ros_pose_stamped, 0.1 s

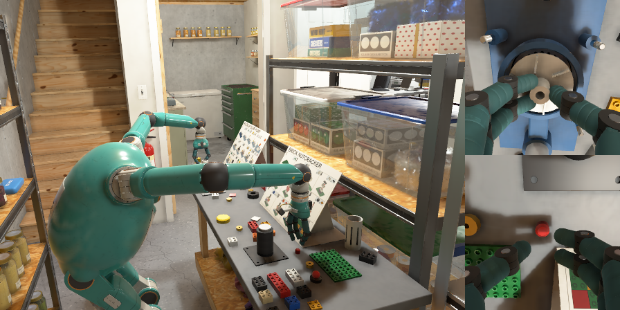R 605 -418 56, 0 1 -100, -9 100 1, 22, tips 0 -20 145, 12 19 146, -12 19 146. L 475 565 66, -1 -1 -100, 100 1 -1, 10, tips 0 14 145, 12 -12 146, -12 -13 146. Base. Camera 80 -1427 683, 27 92 -27, 96 -29 -3
right_pose: {position: {x: 0.6048, y: -0.4177, z: 0.0565}, orientation: {x: -0.046, y: 0.999, z: 0.004, w: 0.001}}
right_gripper: {position: 0.0223}
right_thumb: {thumb_x: 0.0000, thumb_y: -0.0200, thumb_z: 0.1450}
right_index: {index_x: 0.0115, index_y: 0.0193, index_z: 0.1465}
right_middle: {middle_x: -0.0115, middle_y: 0.0193, middle_z: 0.1465}
left_pose: {position: {x: 0.4754, y: 0.5649, z: 0.0658}, orientation: {x: -0.705, y: -0.710, z: 0.008, w: 0.001}}
left_gripper: {position: 0.0099}
left_thumb: {thumb_x: 0.0000, thumb_y: 0.0142, thumb_z: 0.1448}
left_index: {index_x: 0.0115, index_y: -0.0124, index_z: 0.1461}
left_middle: {middle_x: -0.0115, middle_y: -0.0133, middle_z: 0.1463}
base: {forward: 0.0000, left: 0.0000, turn_left: 0.000}

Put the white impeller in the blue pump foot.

right_pose: {position: {x: 0.6047, y: -0.4178, z: 0.0565}, orientation: {x: -0.046, y: 0.999, z: 0.004, w: 0.001}}
right_gripper: {position: 0.0224}
right_thumb: {thumb_x: 0.0000, thumb_y: -0.0203, thumb_z: 0.1451}
right_index: {index_x: 0.0115, index_y: 0.0197, index_z: 0.1466}
right_middle: {middle_x: -0.0115, middle_y: 0.0197, middle_z: 0.1466}
left_pose: {position: {x: 0.4744, y: 0.5650, z: 0.0608}, orientation: {x: -0.705, y: -0.710, z: 0.008, w: 0.002}}
left_gripper: {position: 0.0000}
left_thumb: {thumb_x: 0.0000, thumb_y: 0.0081, thumb_z: 0.1428}
left_index: {index_x: 0.0115, index_y: -0.0083, index_z: 0.1451}
left_middle: {middle_x: -0.0115, middle_y: -0.0073, middle_z: 0.1443}
base: {forward: 0.0002, left: -0.0002, turn_left: 0.000}
